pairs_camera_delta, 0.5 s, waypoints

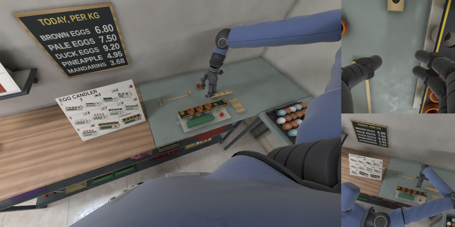R 254 -162 912, -3 57 82, 33 78 -53, 53, tips 0 -39 176, 15 37 178, -15 37 178. Base. Head -14 56. Camera 787, 0 -55 -83

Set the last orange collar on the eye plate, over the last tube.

position x=-10 y=-98 z=+139 rotation rx=+1.0 ry=+2.0 rz=-1.3 grip=+1 thumb thumb_x=+0 thumb_y=+0 thumb_z=+0 index index_x=+0 index_y=+0 index_z=+0 middle middle_x=+0 middle_y=+0 middle_z=+0
